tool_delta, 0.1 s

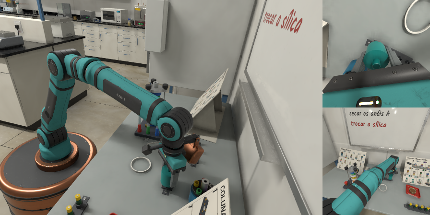R 64 535 468, 0 100 0, -43 0 90, 56. Camera 588, 3 49 87, 100 -7 0

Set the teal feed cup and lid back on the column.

R500500478500500500495
